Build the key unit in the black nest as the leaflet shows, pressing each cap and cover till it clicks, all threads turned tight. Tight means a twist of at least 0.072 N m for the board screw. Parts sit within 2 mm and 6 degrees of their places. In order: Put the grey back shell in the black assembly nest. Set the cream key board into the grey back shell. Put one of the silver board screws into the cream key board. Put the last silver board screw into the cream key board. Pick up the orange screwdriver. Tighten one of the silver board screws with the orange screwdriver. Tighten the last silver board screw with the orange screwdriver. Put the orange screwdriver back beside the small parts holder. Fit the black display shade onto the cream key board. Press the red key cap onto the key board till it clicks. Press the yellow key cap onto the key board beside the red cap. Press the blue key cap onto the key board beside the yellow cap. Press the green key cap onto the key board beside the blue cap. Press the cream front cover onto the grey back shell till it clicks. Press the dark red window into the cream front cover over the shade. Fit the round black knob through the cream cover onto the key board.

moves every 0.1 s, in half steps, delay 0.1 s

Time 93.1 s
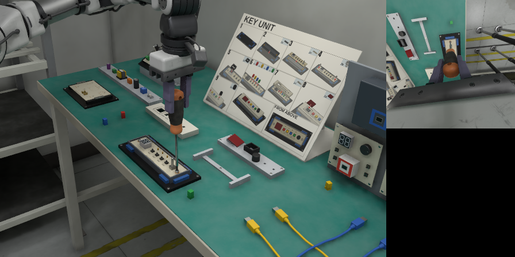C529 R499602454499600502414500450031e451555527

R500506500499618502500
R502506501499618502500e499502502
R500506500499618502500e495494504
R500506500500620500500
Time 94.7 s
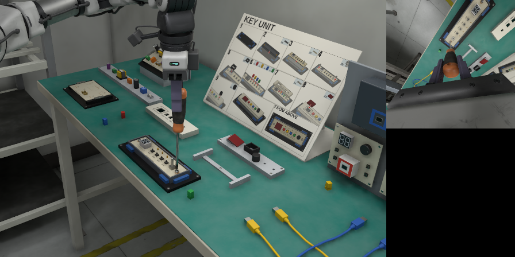C529 R499600454502600501481500598031e450556528

R500500500500384500500
R500500500500384500500
R500498500500384500500
R499498502500384500500
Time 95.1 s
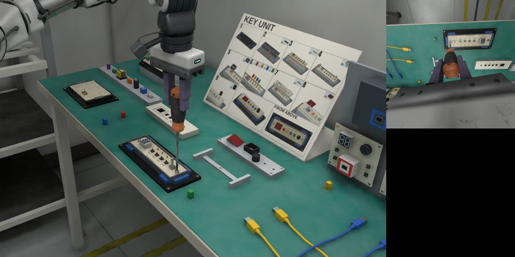C529 R499600454501600502414500550031e449549527

R499500502500384500500
R500500500500384500500e496478495
R500500500500382500500
R500500500500382500500
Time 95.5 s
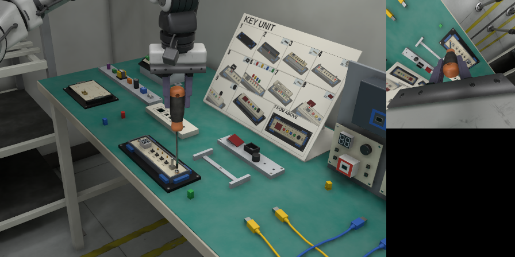C529 R499600454499600502405500467031e448544526

R500498500500384500500
R500498500500384500500e498490496
R498500499500384500500e499502502
R500500500500384500500e496500502
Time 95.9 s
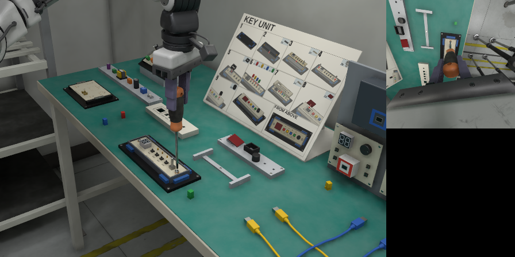C529 R499600454498600501463500407031e447540526

R500500500500384500500e498504503
R500498500500384500500
R500500500500384500500e493488500
R498500499500384500500e498506503
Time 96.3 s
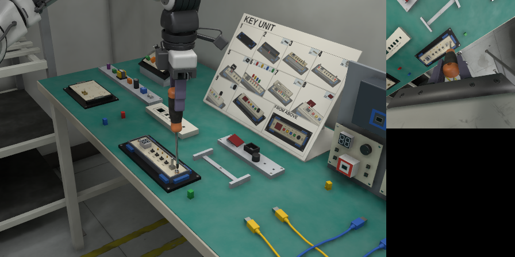C529 R499600454498600499546500411031e445539526

R499500497500384500500e499510504
R500500500499392502500
R502508501501430503500
R500514500500482500500
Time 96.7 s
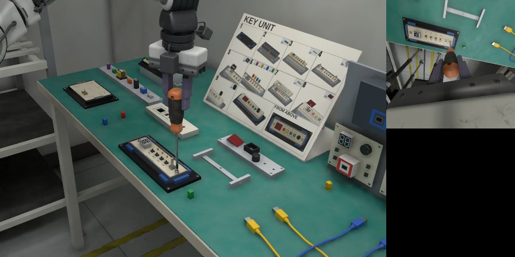C529 R499601454499600497593500463031e444538526

R500514500500544500500
R500506500500590500500
R500506500500612500500e515544506
R500506500500618500500
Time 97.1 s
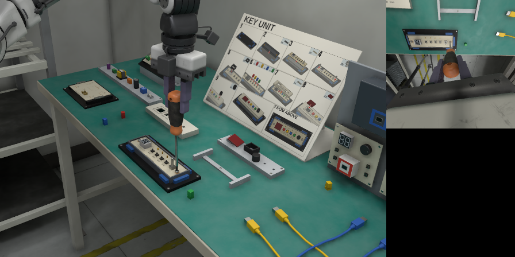C529 R499602454498600499562500422031e447544527

R499506502500618500500e508524503
R499506502498618499500
R500506500500618500500
R500506500500620500500
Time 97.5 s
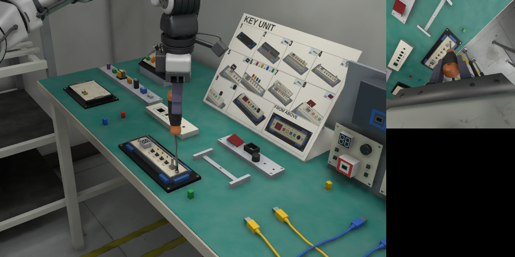C529 R498602454498600501482500402031e449549527

R502506501499620502500
R502506501499618502500
R500506500500618500500
R500506500498618499500
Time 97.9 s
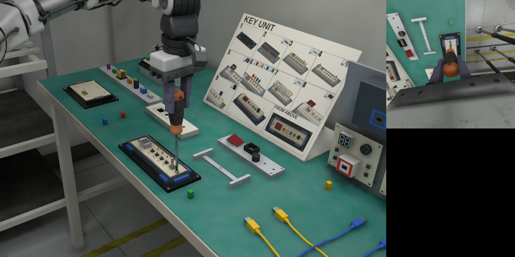C529 R499602454499600503414500450031e450554527

R500506500497618501500
R502506501499620502500
R501506498499620502500e501514503
R501506498500618500500
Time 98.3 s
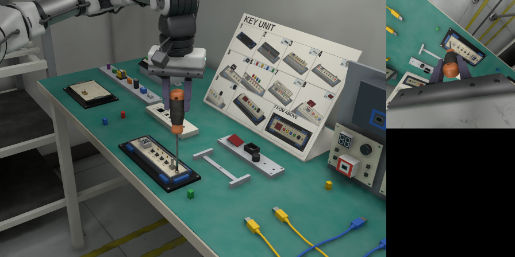C529 R499602455501600503405500532031e451558528

R500506500498618499500e493494503
R500506500497618501500
R501506498499618502500
R499506497500620500500
